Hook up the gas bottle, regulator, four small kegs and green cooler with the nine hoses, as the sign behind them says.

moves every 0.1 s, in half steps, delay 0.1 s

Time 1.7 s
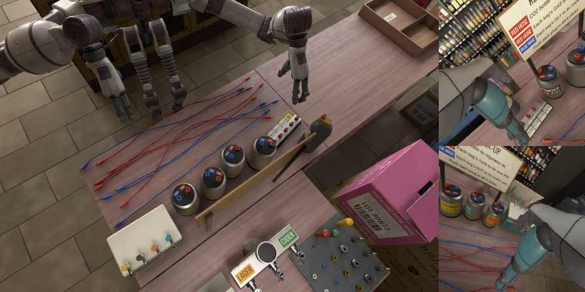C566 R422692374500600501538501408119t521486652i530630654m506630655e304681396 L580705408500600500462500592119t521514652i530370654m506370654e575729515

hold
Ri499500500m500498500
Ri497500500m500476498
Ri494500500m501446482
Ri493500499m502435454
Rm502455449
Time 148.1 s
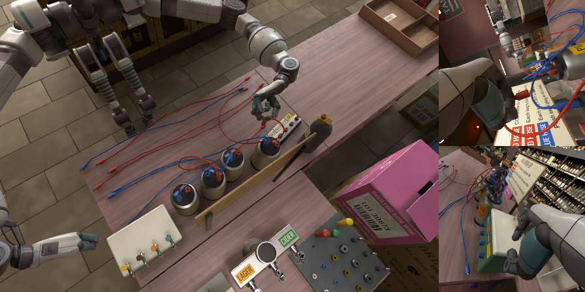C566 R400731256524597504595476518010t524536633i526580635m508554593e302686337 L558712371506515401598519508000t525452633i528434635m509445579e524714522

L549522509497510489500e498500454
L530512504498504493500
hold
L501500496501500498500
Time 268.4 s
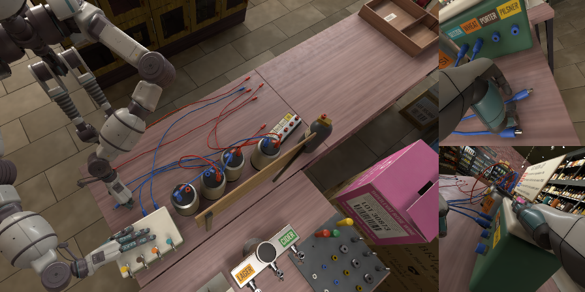C566 R424770256542588520582453533033t567630591i538677619m506690626e307722311 L401797305487599493422494562006t524461633i526423635m509446593e449696412

Rt502499501 Lt500498500i500505500
Li500505500
Rt503498501m501492508 Lt500497500i500505500
Lt500496500i500505500
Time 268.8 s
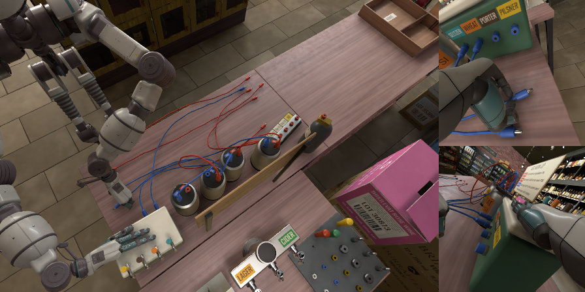C566 R424770256542588520582453533033t567630591i538677619m506690626e306722311 L401797305487599493422494562000t524458633i527429635m509446593e448696412

Ri499498503 Lt500496500i500505500
Rt502499501i499498503 Lt500496500i501505499
Lt500495500i501505499
L504510493501500502500t500499499i500501499
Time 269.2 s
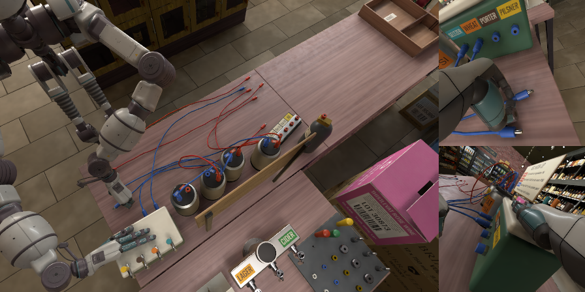C566 R424770255542588520582453533033t567630591i538678619m506690626e307722311 L401797305487599493422494562000t524455634i527433636m509446593e449696412

Rt503498501i500498502 Lt500494496i501507496m500500498
Lt501490495i502511494m500501496
Rm501491509 Lt501490495
Rt502499500 L504510493m500500496
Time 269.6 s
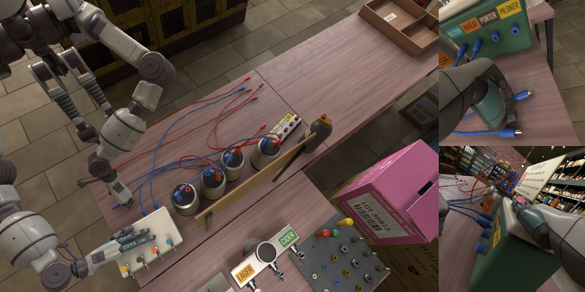C566 R424770255542588520582453533033t567630591i538678619m507690626e307722311 L401797305486599493422493562000t524454633i528435636m509446590e449696412

Ri499498503 Lt501491496m500500496
Lm500500496
Rt502499501i499498502 L504508493m500500496
L504504493m500500496
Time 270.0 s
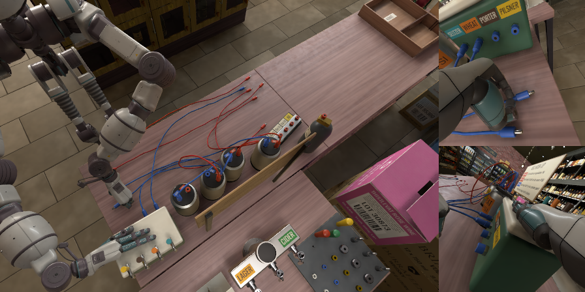C566 R424770255542588520582453533033t565630591i538678619m507690625e307722311 L401797305486599493422493562000t525454633i528435636m509446586e449696412

Ri500499501 L504494493m500500496
Ri500497503 L504482493m500500497
L505470495m500499497
L507460498e506468510
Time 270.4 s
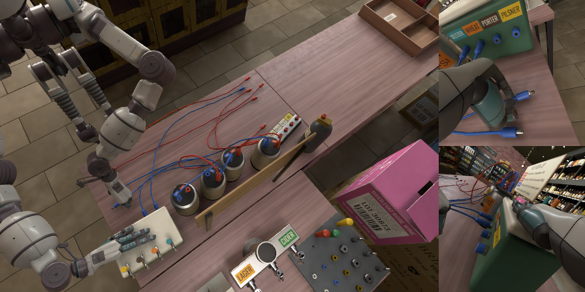C566 R424770255542588520582453533033t566630591i537678619m506690625e307722311 L401794305486599493422493562000t525453633i528435636m509446581e449694413

L511456499m500498499e507462512
L511456499e509466515
L508468500e507476512
L507476496
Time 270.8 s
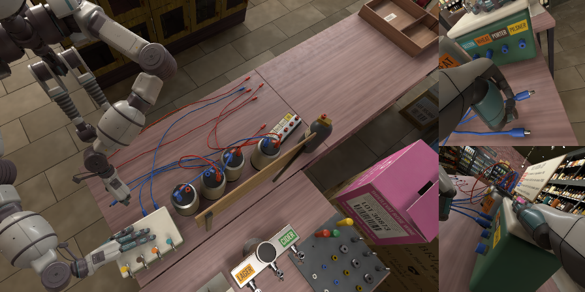C566 R424770256542588520582453533032t566630591i537677619m506690625e307722311 L402784307486599493422493562000t525453633i528435636m509444579e451688416

Rt502499501 L505492495
hold
Rm501491510
Rt503498501 L504508491
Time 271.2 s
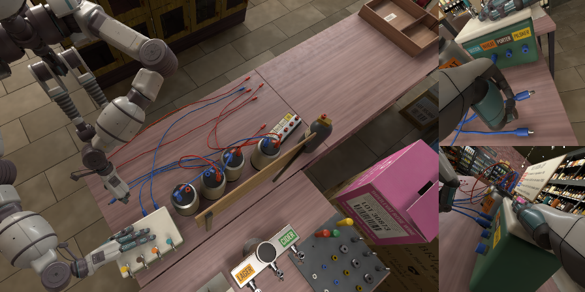C566 R424770256542588520582453533033t566630591i537677619m506690625e307722311 L402780307486599493422493562000t525453633i528435636m509444579e452685417

Ri501497504
Rt505497501
Rm501491510
Rt505498501i500497503 L506506493502496501500
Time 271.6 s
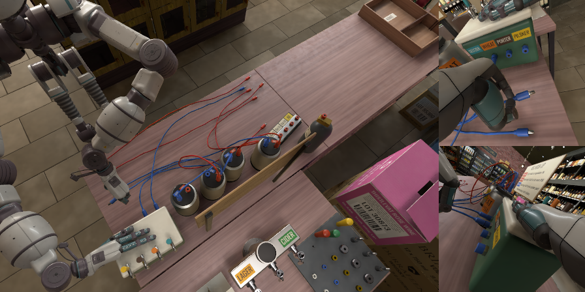C566 R424770255542588520582453533033t566630591i538677620m507690626e307722311 L402780307486599493422493562000t525453633i528435636m509444579e452685417

Rt504498501 L506504491502492501500
Rt503499501i499497503m500492508 L508500492502484501500
Rm500493508 L513498491502476501500
Rm499493508 L515496491501468498500e485490479
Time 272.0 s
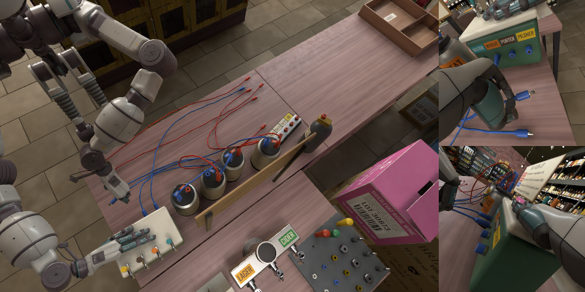C566 R424770255542588520582453533033t567630591i538677619m507690626e307722311 L403778307486599493417493555000t525453633i528435636m509444579e451685416

Rt500499500 L517494490501464498500
Rt501499500m500491510 L517492490503462497500t501490495i502510494
Rt501499500m500490510 L517494490502462499500t501491496i502509495
Rt502500500 L517492490502462499500t501489495i502510494
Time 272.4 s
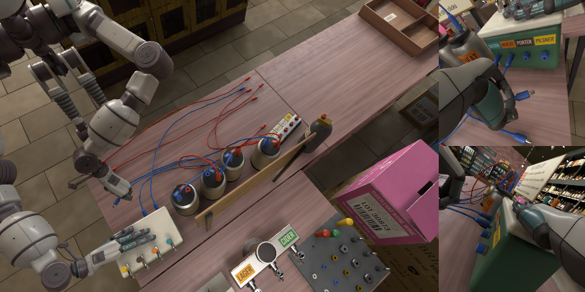C566 R424770255542588520582453533033t565631591i538677619m507690626e307722311 L406775307490599490405494532000t525453633i528435636m509444579e448684412

L517492490503462497500t501487493i502512492e477494471
Rt501500501m500493507 L515492489503462497500t502485492i503514491e478492474
Rt501499501m501492508 L518492488503462497500t501484491i502516490e478498474
Rt502498502 L517494490502462499500t501483490i501517489e479500476
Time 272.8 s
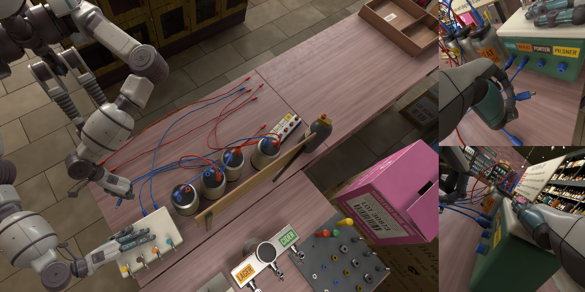C566 R424770256543588520582453533033t568630591i537677619m505690626e307722311 L408772307494599487400495505000t525452633i529436635m509444579e444684407

Rt502498502 L518492488502462499500t502482490i503518488e477496476
L518494488502464499500t502483491i503516489m500500499
Rt502498501 L518492488503464497500t502486493i503514492
Rt502498501 L517492490503462497500t502484492i503516490
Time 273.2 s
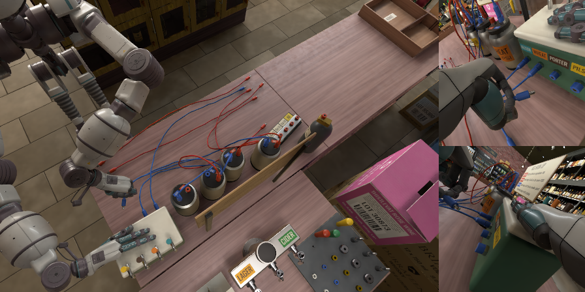C566 R424770256542588520582453533033t568630591i537677619m506690626e307722311 L412768306499599487403496478000t524452633i528435635m509444578e440684402

Rt502498501 L515494489502462499500t503482490i504517488
Rt501499501 L517494490502462499500t503481489i504518487e479504478
Rt501500501 L516494488502464499500e477500477
L516494488502466499500
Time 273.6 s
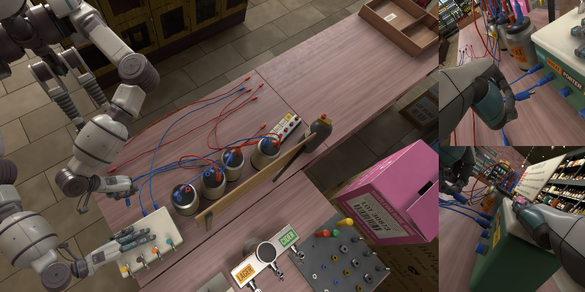C566 R424770255542588520582453533033t565630591i538677619m507690625e307722311 L414765306504599488412498452000t524452633i528435636m509444578e436685398

L513496489502472499500
Rt502498501 L511502490502480499500
L511506490501488498500
Rt503498501m502491509 L507508489500494500500
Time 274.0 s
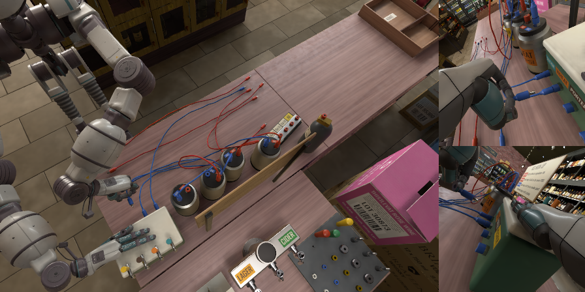C566 R424770256542588520582453533033t568630591i537677619m506690625e306722311 L416763305507599489422499437000t524452633i528435636m509444578e432686395

L504508491502498501500
hold
hold
hold
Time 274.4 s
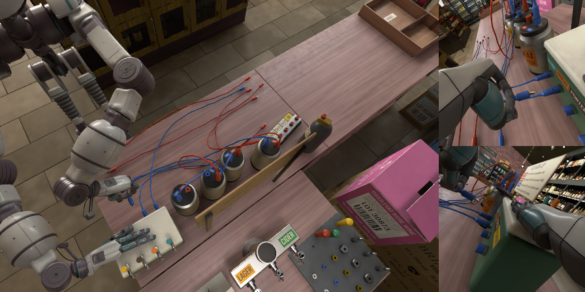C566 R424770255542588520582453533033t568630591i538677619m507690625e307722311 L416763305507599490423499436000t524452633i528435636m509444578e432686394

Rt501499500
hold
Rt503498501
Rt504498501
Rt504499501 L504508493
Rt503499501m500492509
Ri499497504
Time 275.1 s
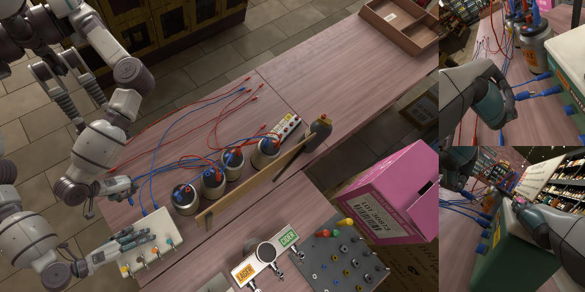C566 R424770256542588520582453533033t568630591i538677619m506690625e307722311 L416763305507599490423499436000t524452633i528436636m509444578e432686394

hold
L503514488
Ri500497503 L502522484
Rt502499501i500498503m501491509 L499536479502498501500
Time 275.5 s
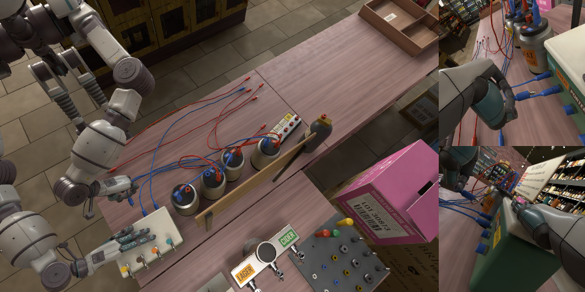C566 R424770256542588520582453533033t568630591i537677620m506690626e307722311 L416763305507599490423499436000t524452633i528436636m509444578e432686394

Ri500497503 L497550472
Rt502498501i500498502 L493562465502498501500e470532473
Rt502498501 L492570459e462532470
Ri500497503 L494564459500498500500
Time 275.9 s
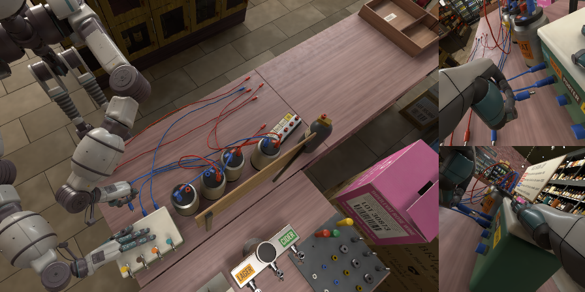C566 R424770256542588520582453533033t568630591i537678619m506690626e307722311 L414772300507599491424499435000t524452633i528436636m509444578e427692390

L499552465
Rt503498501 L503534472499498502500
Rm500491510 L506522479
Rt503499501 L506514485t502484491i503516489
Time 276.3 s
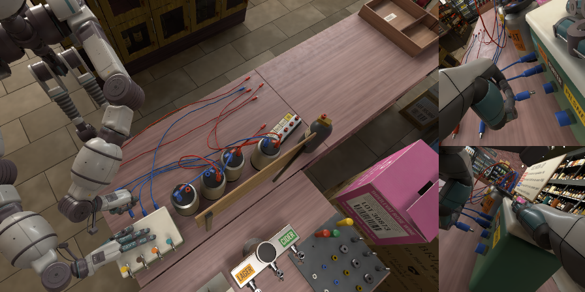C566 R424770255542588520582453533033t566630591i538677619m507690625e307722311 L413780295507599491425499433000t524452633i528436636m509444578e421698385

Ri499497504 L505508489t502488493i503513492m500500499
Rt502499500 Lt502490495i502510494
Lt502488494i503512493
Lt502486492i502514491m500500501
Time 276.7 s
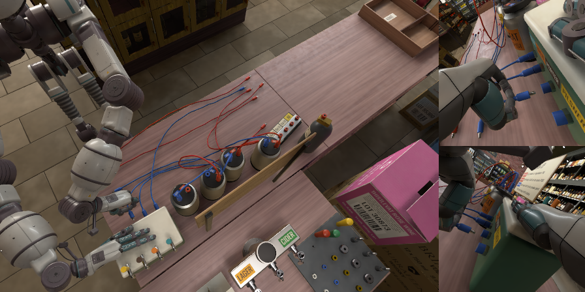C566 R424770256542588520582453533033t566630591i538678619m506690626e307722311 L413780294507599490425499434000t525452633i530436636m509444577e420698385

Ri499497503 Lt502484491i502516489
Lt504482490i504518487
Rt504498501 Lt504481489i504519486
Rt503499501
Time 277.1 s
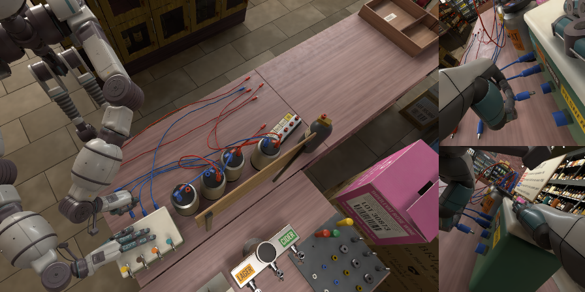C566 R424770255542588520582453533032t565631591i538677619m507690626e307722311 L414780294507599490425499434000t523452633i528435636m509444578e420698385

L503506490499502498500
Rm500491509 L503502488495504497500
Rt502498501 L504500486493506494500
Rt500499501 L504500485493506494500
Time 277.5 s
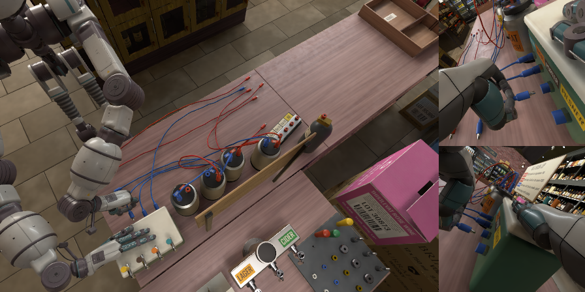C566 R424770256542588520582453533032t566630591i537677619m506690626e307722311 L413779294509599487424498435000t523452633i528435636m509444578e421697385

Rt503498501 L504502486493504496500
Rt503499501 L503502488495502497500
L504506491
L504508491500502500500
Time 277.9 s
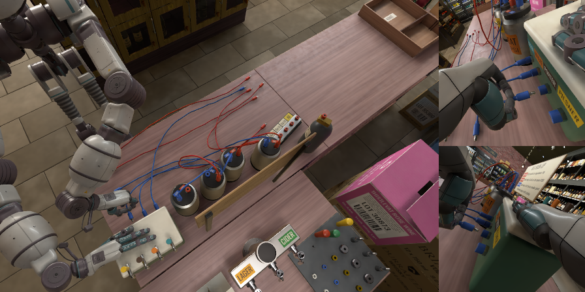C566 R424770256542588520582453533033t566630591i537677619m506690626e307722311 L413778292512598482422498437000t523452633i528435636m509444578e422696386

Rt502499501 L504510491
Rt501499500
hold
hold
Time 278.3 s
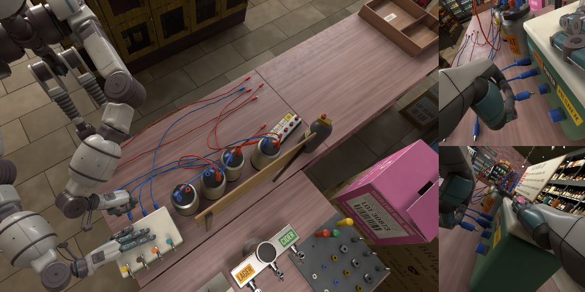C566 R424770256542588520582453534032t565631591i537677619m506690626e307722311 L413778292512598482422498438000t523452633i528435636m509444578e422696386

Rt501499501i500497504 L506510491
hold
hold
Ri500498502
Ri500497503 L504510491
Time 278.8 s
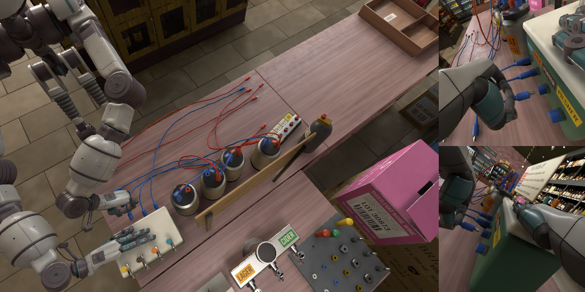C566 R424770256542588520582453533032t563631591i538678620m506690626e307722311 L414778292512598482422498438000t523452633i528435636m509444578e422696386

Ri500498502 L505510487
Ri500497503 L508510484
Rt502500501 L511510482
L511510482i504519487
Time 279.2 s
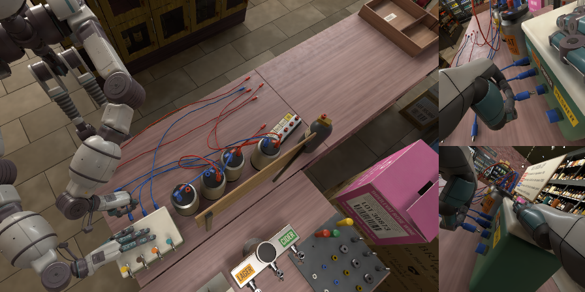C566 R424770256542588520582453533032t564631591i538677619m506690626e307722311 L414778291512598482422498438000t523452633i528435636m509444578e422696386

Rt501499501 L511510482t503485492i503515490
Rt499499501m502491510 L511510482t502489495i502512493m500500499
Rt500498501 L513510483t502490495i502511493
Rt503498501m502491510 L511510480t502488494i501513492
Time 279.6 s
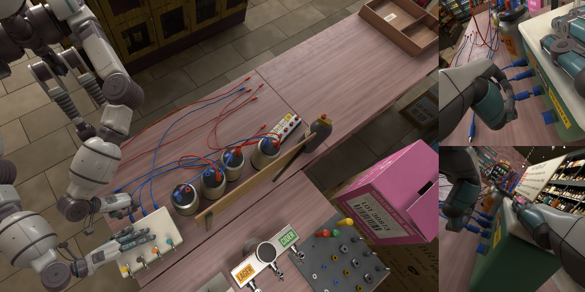C566 R424770256542588520582453534032t565630591i538677619m506690626e307722311 L416778289512598482422498438000t525452633i530435637m509444578e420697385

Rt503499501 L509510482t501490495i500511493m500500501
Rm501491509 L504508493t502492496i501510494m500501503
Rt502499501 L503508495m500501504
Rt503498501 Lt500494497i498507495m500501505
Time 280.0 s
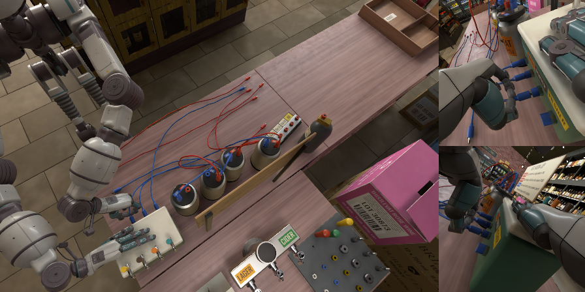C566 R424770256542588520582453533033t566630591i538677619m506690626e307722311 L416778289512598481422498438000t524453634i530435637m509444579e420697385

Rt503498501 Lt501496498i500505496m500501505
Rt503499501 Lt501495498i500506496m500501504
Rt502499501 Lm500500503
Rt503498501i499497503 L502510492t502494498i501507496
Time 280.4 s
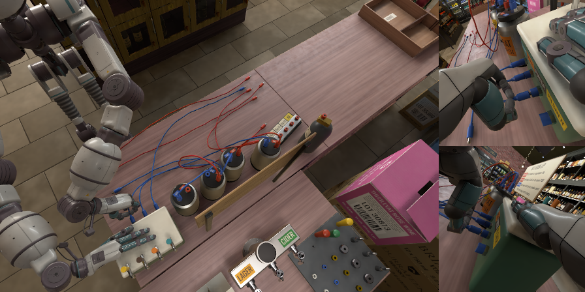C566 R424770256543588520582453533033t569630591i538677619m506689626e307722311 L416778288512598481422498438000t523453633i528434637m509446585e420697385

Rt502498501 L503508490t502493497i502508495
L503508488
Rt502499501i499497504 L505506487t502492497i501509495
Rt502499500i498497504 L508506484t502494497i501508495m500500499
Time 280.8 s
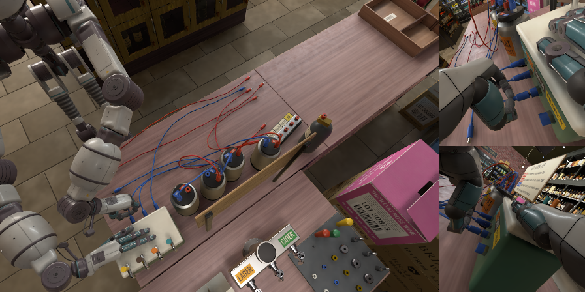C566 R424770255542588520582453533033t567630591i538677619m507689626e307722311 L416778288512598482422498438000t523453633i528434637m509445586e420697385

Rt501499500 L511508480t502496498i501506497
Rt502499500 L512510478m500500501
Rt503499501i499497503m501491509 L514510477
L514508477t502495498i501506496m500500502
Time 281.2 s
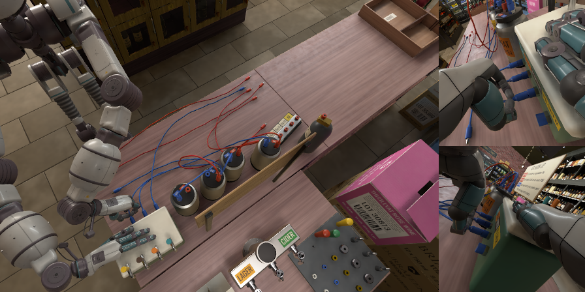C566 R424770256542588521582453533032t564631591i538677620m507690626e308722311 L417778287512598482422498438000t522453634i527434637m509445586e419697384

L517508474i502507496
Rt504498501 L518510472t504494497i502508495
Rt504497501 L515510473t505493497i502510495m500500499
Rt505497501 L515510473t505492496
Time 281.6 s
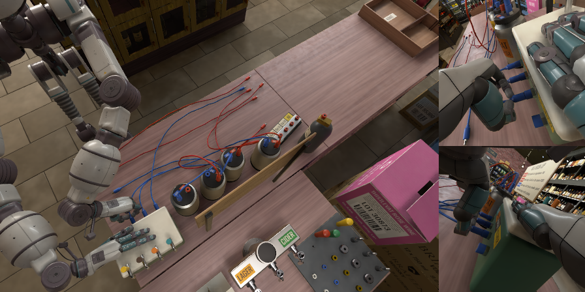C566 R424770256542588520582453533032t566630591i537677619m506690626e307722311 L418777285512598482422498438000t520454634i528431637m509445588e417698383

L515510473
Ri499498503 Lt506490496i503513494m500500499
Rt506498500
Lt506488495i502515493m500500499
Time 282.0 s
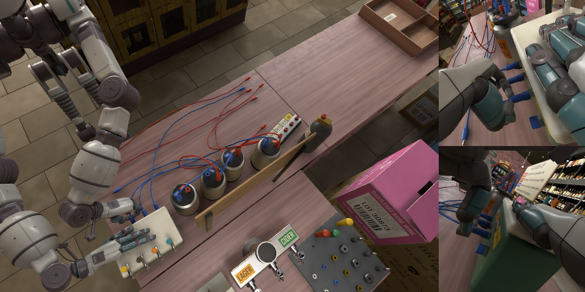C566 R424770256542588521582453533033t565630592i537677619m506690625e309722312 L419777284512598482422498438000t519456635i529430638m509445586e417698383

hold
Rt505498500 Lt504492496i500511495
Rt504498500i499498502 L504512486t502498499i502503499
L503510490t501500500i502500500
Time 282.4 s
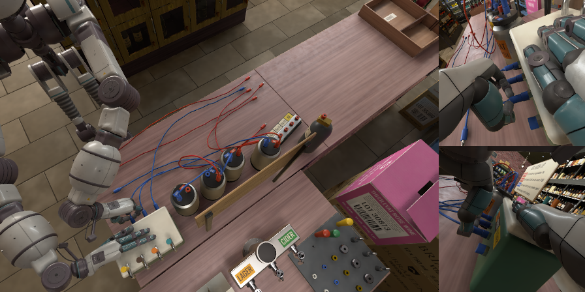C566 R424770256542588521582453533033t565630591i537677619m506690625e308722311 L419777284512598481422498438000t518456635i528430638m509445586e417698383

Rt504499501 L500506492t501501500i501499500
Rt505498501i499498503 L500500494t501502500
Rt502499501 L499486496i500500499
Rt502499501i499498502 L498472499t500504500i501497499e509470506
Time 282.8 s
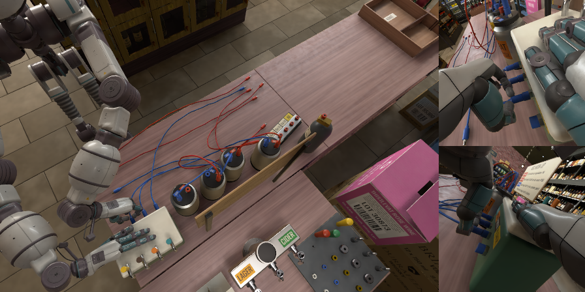C566 R424770255542588520582453533033t566630591i538678619m507690625e307722311 L418775284512598481422498438000t519457635i529427639m509445586e417697383

Rt502499501 L494456509t502506499i499493498m500500503
Ri500499501 L487444517t503507499i497492498m500500505
Ri500497503 L486436523t504504499m500500505
Rm501491510 L486436521t503501499m500500504e522456518
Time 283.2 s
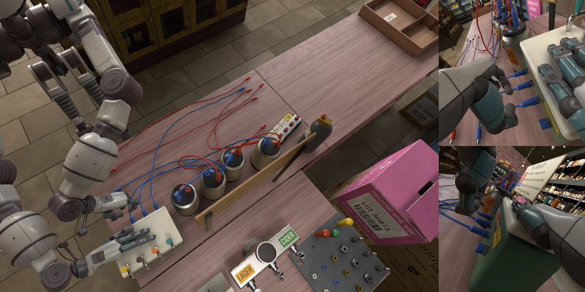C566 R424770256542589520582454533033t566630591i537678619m506690625e307722311 L415764288512597481422498438010t521464634i528421636m509446590e421690385

L489448518i499500500e515456514
L491464510e510468511
L498486499
L504504493
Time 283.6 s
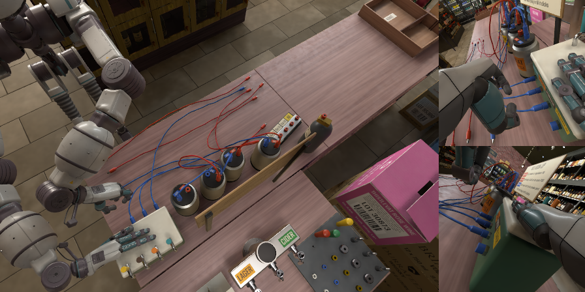C566 R424770256542588520582453533033t566630591i537677619m506690626e307722311 L412752293512597481422498438011t524464633i526420636m509446592e425682389

hold
hold
hold
Ri500497504 L503508495502502501500
L502508501502506501500
